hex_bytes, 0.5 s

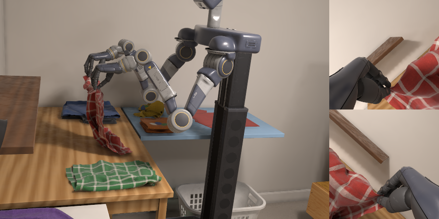R -332 349 1765, -37 90 -22, -77 -43 -47, 0, tips 16 37 125, 22 50 126, 4 50 125, -13 47 122, -28 49 110. L -259 350 1523, -42 91 -2, 90 42 4, 0, tips 13 -37 125, 21 -49 125, 2 -46 125, -12 -47 122, -27 -49 109. Base. Camera 1493, 2 27 96, 100 -9 0

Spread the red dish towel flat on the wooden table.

80D79A4DD6D9847781FFF8008008008008008008008008008008008008008008008B28484EB94384688CFFC800800800800800800800800800800800800800800800800800800
